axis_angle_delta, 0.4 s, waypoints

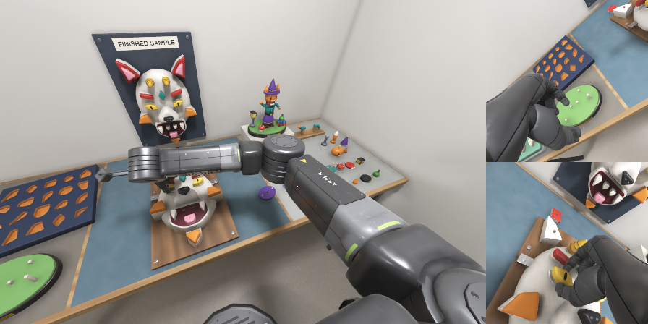R 525 72 91, 1 -1 -100, 99 -11 1, 9, tips 15 30 124, 15 64 125, 7 45 63, -10 43 56, -22 42 51. L 274 419 224, 0 0 -100, -100 0 0, 24, tips 15 -20 124, 15 -74 125, 6 -44 74, -10 -40 66, -21 -39 59. Base. Camera 90 -26 549, 69 -27 -68, -35 -94 2

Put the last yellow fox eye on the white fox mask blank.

right position: 0.0 0.0 -0.9; gripper: 0.0; thumb: 0.1 0.8 -0.2; index: 0.2 -0.9 -0.2; middle: 0.0 -0.1 0.1; ring: 0.0 0.0 0.0; little: 0.0 0.0 0.0
left rotation: 0.22 -0.97 -0.03 0.1; thumb: 0.0 0.0 0.0; index: 0.0 0.0 0.0; middle: 0.0 0.0 0.1; ring: 0.0 0.0 -0.1; little: 0.1 0.0 0.0
base: 0.0 0.0 0.0
